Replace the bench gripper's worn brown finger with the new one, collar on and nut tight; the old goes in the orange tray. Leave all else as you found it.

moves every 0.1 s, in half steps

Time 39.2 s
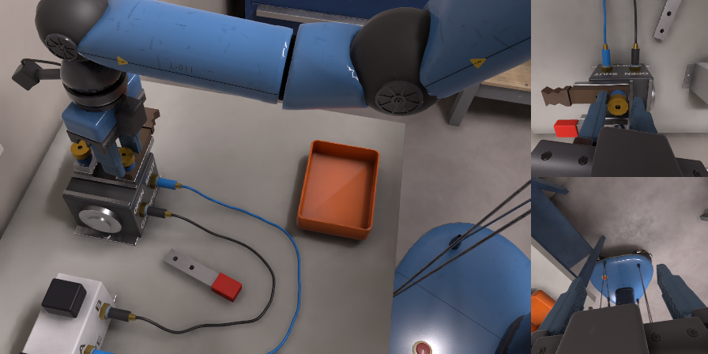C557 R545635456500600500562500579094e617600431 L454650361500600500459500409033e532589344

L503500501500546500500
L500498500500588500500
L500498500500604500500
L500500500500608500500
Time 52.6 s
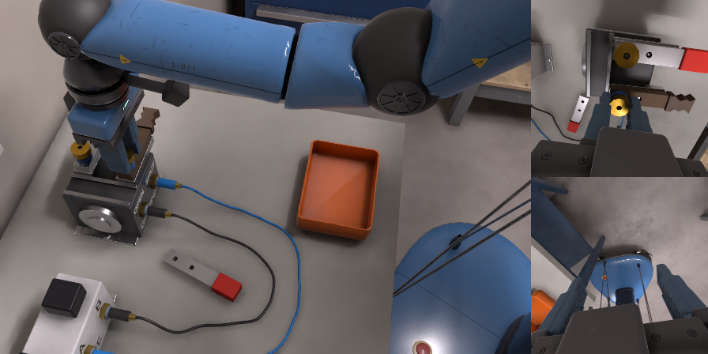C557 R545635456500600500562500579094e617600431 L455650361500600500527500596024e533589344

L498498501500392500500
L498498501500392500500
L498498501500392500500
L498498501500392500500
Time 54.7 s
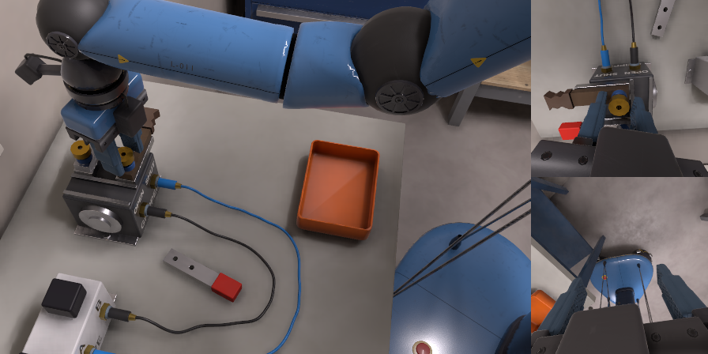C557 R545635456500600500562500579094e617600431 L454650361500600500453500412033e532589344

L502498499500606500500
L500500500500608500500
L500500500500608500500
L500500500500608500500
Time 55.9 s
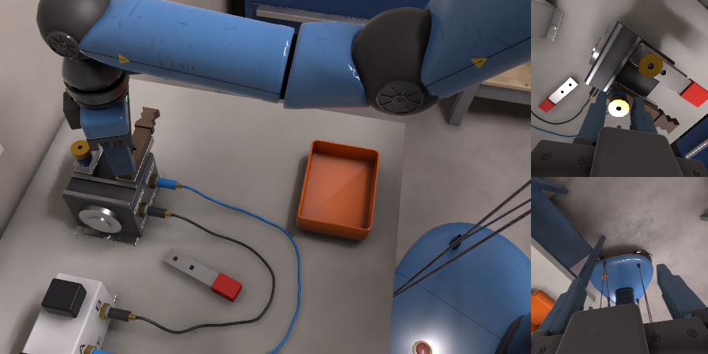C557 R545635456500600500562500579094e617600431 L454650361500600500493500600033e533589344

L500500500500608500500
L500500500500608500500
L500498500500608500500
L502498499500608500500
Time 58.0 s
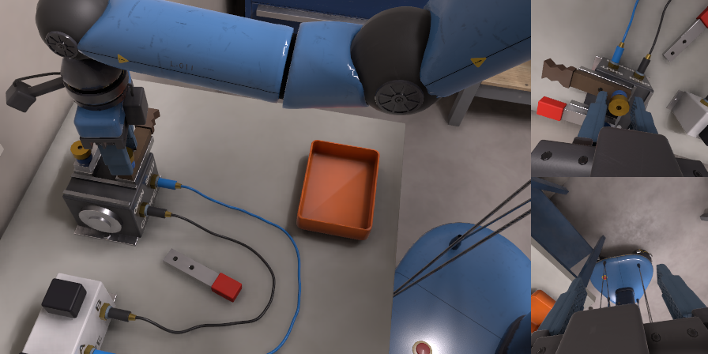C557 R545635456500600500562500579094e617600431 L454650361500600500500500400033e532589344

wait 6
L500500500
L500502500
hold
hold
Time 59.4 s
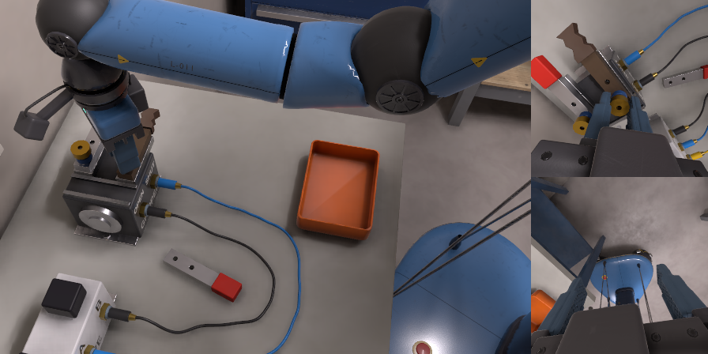C557 R545635456500600500562500579094e617600431 L454650361500600500562500421024e532589344

L500502500500392500500
L500502500500390500500
L500502500500390500500
L500502500500392500500
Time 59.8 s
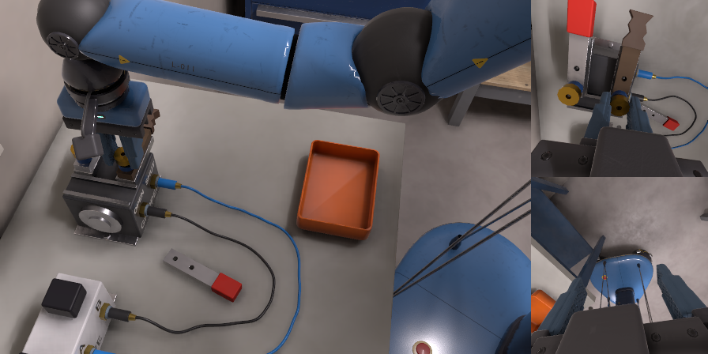C557 R545635456500600500562500579094e617600431 L455650361500600500600500493024e533589344

L498502501500392500500
L498502501500390500500
L498502501500390500500
L498502501500390500500
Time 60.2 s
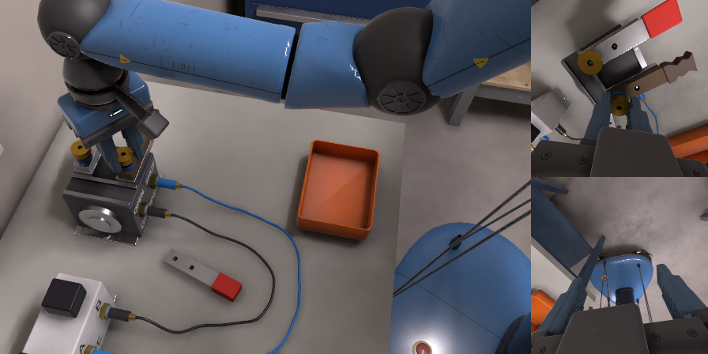C557 R545635456500600500562500579094e617600431 L455650361500600500579500562024e533589344

L498502501500392500500
L498502501500392500500
L498502501500392500500
L498502501500392500500
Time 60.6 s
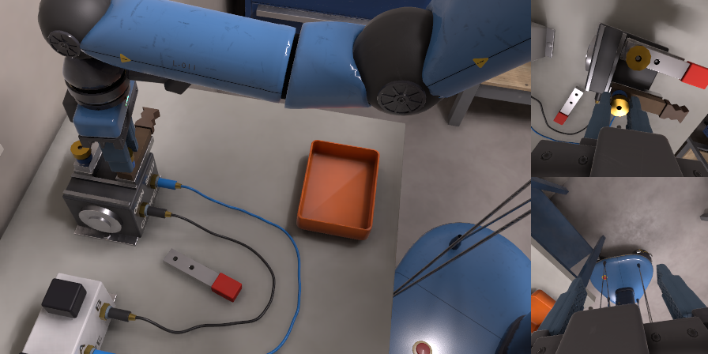C557 R545635456500600500562500579094e617600431 L455650361500600500507500600024e533589344

L498502501500390500500
L498502501500390500500
L498502501500392500500
L498502501500392500500
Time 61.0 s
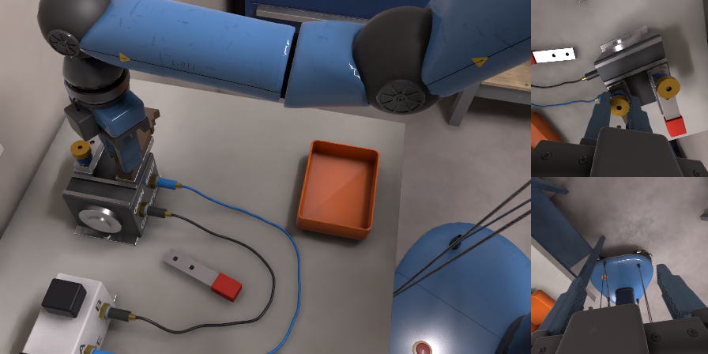C557 R545635456500600500562500579094e617600431 L455650361500600500424500565024e533589344

L497502499500390500500
L497502499500390500500
L497502499500392500500
L500502500500392500500
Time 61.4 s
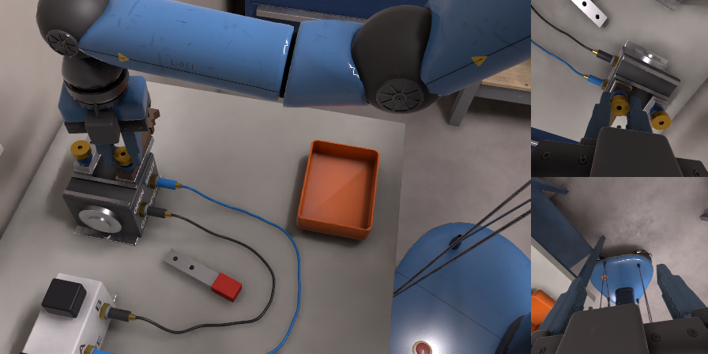C557 R545635456500600500562500579094e617600431 L455650361500600500400500497024e532589344

L500502500500392500500
L500502500500390500500
L500502500500390500500
L500502500500400500515
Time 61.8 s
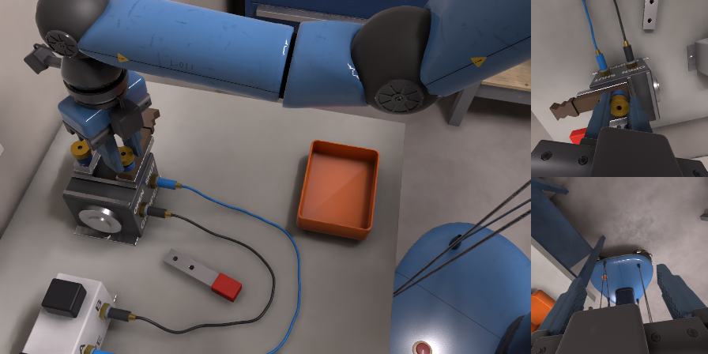C557 R545635456500600500562500579094e617600431 L454650361500600500444500417024e532589344

L500504500500438500509
hold
hold
L500502500
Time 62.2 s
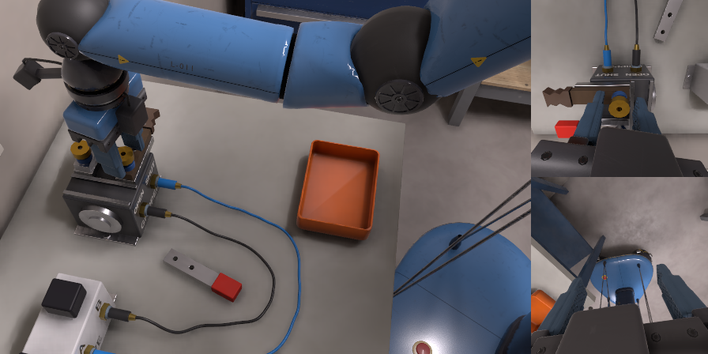C557 R545635456500600500562500579094e617600431 L454650361500600500459500409039e532589344

hold
hold
hold
L500498500500508500500
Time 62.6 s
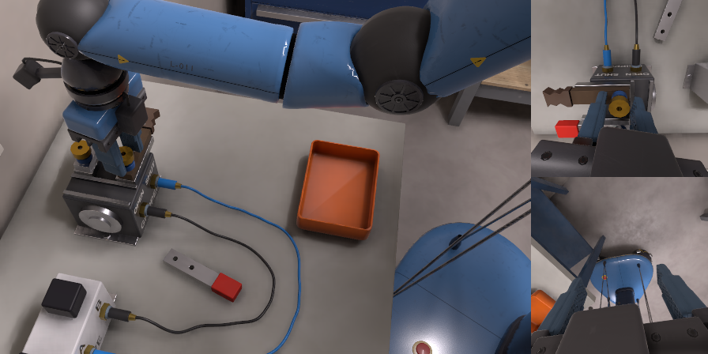C557 R545635456500600500562500579094e617600431 L454650361500600500458500409033e532589344

L500500500500546500500
L500500500500586500500
L500500500500604500500
L500498500500608500500
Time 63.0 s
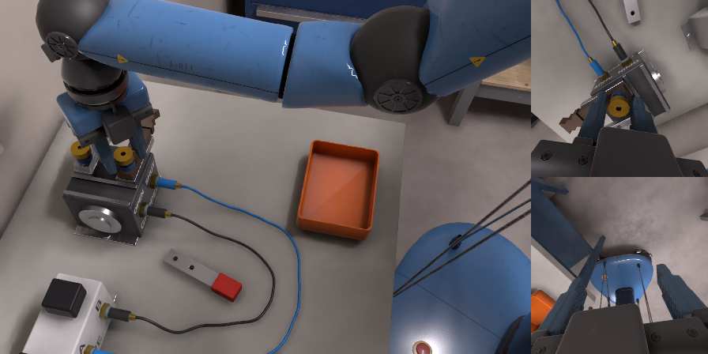C557 R545635456500600500562500579094e617600431 L454650361500600500412500453033e532589344

L500498500500608500500
L502498499500608500500
L502500499500608500500
L500500500500608500500
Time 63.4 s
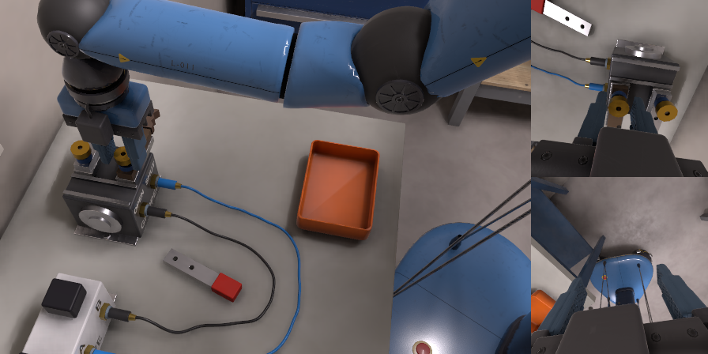C557 R545635456500600500562500579094e617600431 L454650361500600500406500534033e533589344

L500500500500608500500
L500500500502608499500
L500500500502608499500
L500498500500608500500
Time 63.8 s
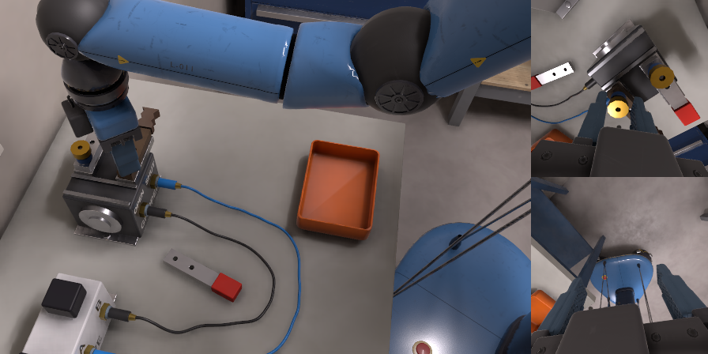C557 R545635456500600500562500579094e617600431 L454650361500600500463500593033e532589344

L502498499500608500500
L502500499500608500500
L500500500500608500500
L500500500500608500500
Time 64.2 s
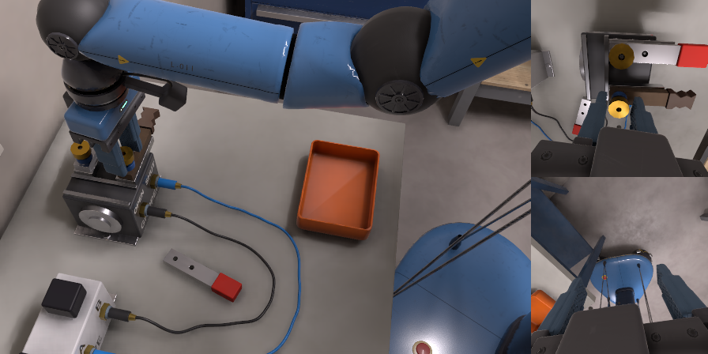C557 R545635456500600500562500579094e617600431 L454650361500600500535500594033e532589344

L500498500500608500500
L502500499500608500500
L500500500500608500500
L500500500500608500500
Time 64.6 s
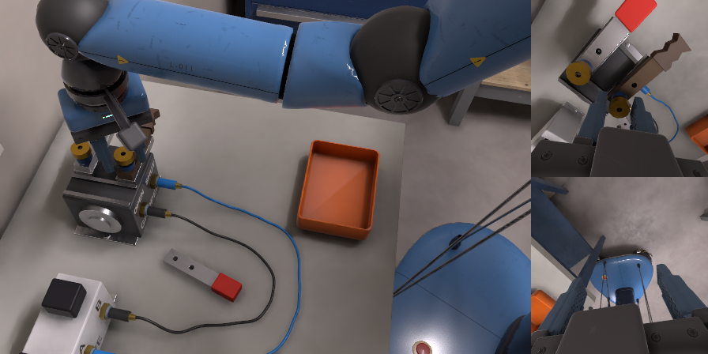C557 R545635456500600500562500579094e617600431 L454650361500600500596500527033e532589344

L500498500500608500500
L502498499500608500500
L500498500501608502500
L500500500501608502500
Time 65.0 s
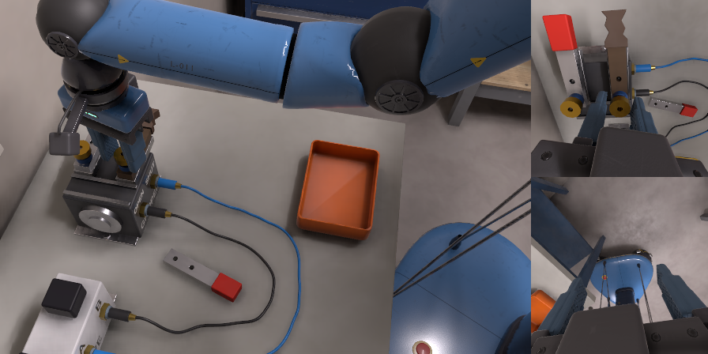C557 R545635456500600500562500579094e617600431 L454650361500600500584500446033e532589344

L502500499500608500500
L502500499500608500500
L500500500500608500500
L500500500500600500500
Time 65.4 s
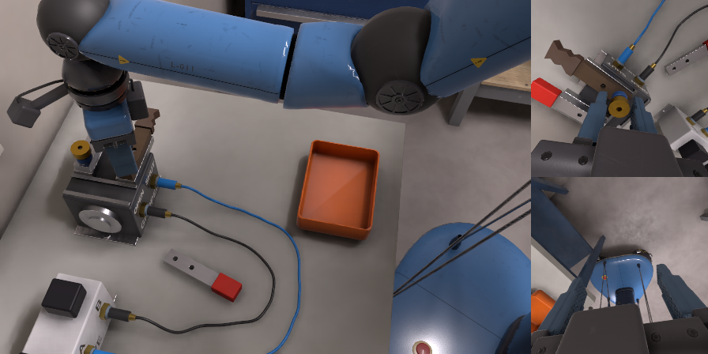C557 R545635456500600500562500579094e617600431 L454650361500600500527500404033e533589344

L500498500500562500500
hold
hold
L500500500500500500467
hold
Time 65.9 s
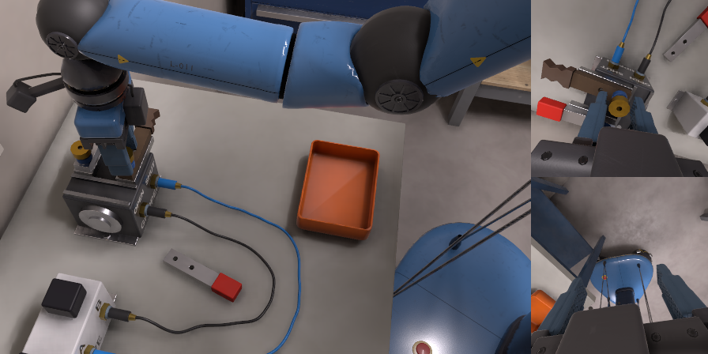C557 R545635456500600500562500579094e617600431 L454650361500600500500500400033e532589344

hold
hold
hold
hold
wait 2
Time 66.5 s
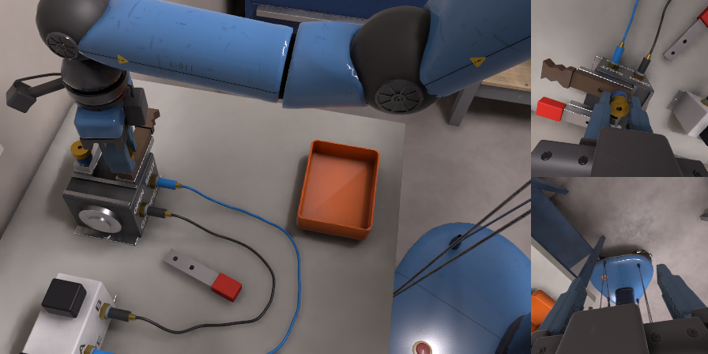C557 R545635456500600500562500579094e617600431 L454650361500600500500500400025e532589344

L500498500500458500500
L500498500500416500500
L500498500500404500500
L500498500500404500500
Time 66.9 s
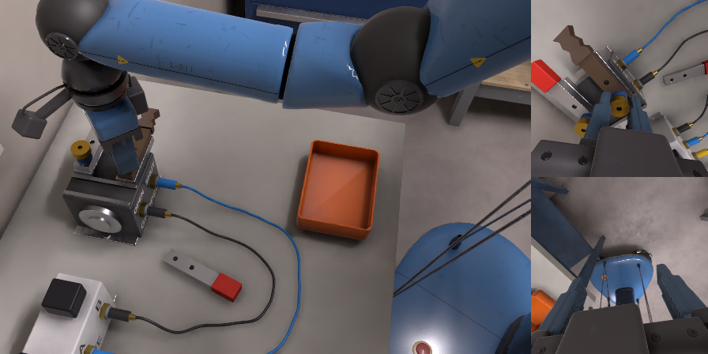C557 R545635456500600500562500579094e617600431 L454650361500600500556500417025e532589344

L501498502500404500500
L501498502500404500500
L501498502500404500500
L501498502500404500500
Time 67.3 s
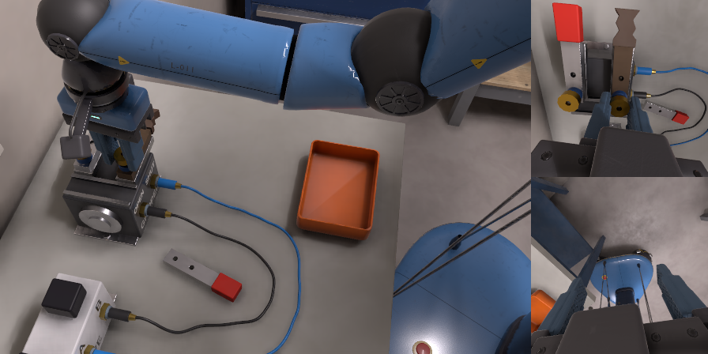C557 R545635456500600500562500579094e617600431 L454650361500600500595500468025e533589344

L501498502500404500500
L499498503500404500500
L499500503500404500500
L498500501500404500500
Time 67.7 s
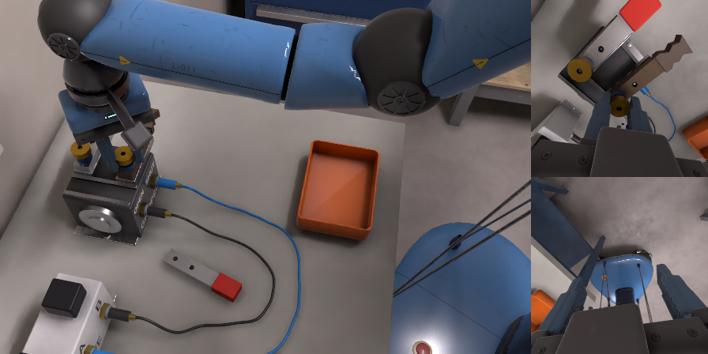C557 R545635456500600500562500579094e617600431 L455650361500600500587500549025e533589344

L498500501500404500500
L498498501500408500500
L498496501500430500500
L498492501500446500500
